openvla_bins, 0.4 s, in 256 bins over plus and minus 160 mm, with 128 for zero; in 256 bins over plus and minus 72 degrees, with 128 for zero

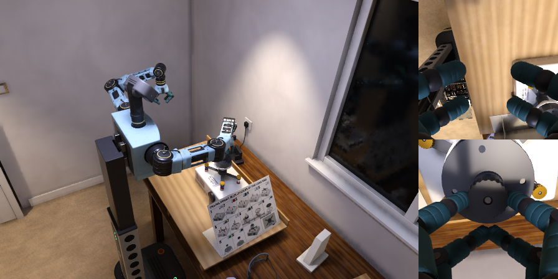R 104 85 1968, -3 80 60, -38 -57 73, 30, tips 19 -24 130, 19 23 131, -19 6 126, -19 -5 125. L -290 -224 2016, -2 80 60, 93 -21 31, 35, tips 19 25 110, 19 -25 110, -19 -25 110, -19 25 110. Base. Camera 1607, 3 -80 -60

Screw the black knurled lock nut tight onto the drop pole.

125 135 119 125 194 177 35 128 127 129 128 129 128 128 129 128 128 127 128 128 128 128 128 128 128 80 128 128 128 128 128 128 128 128 128 128 128 128 128 128 128
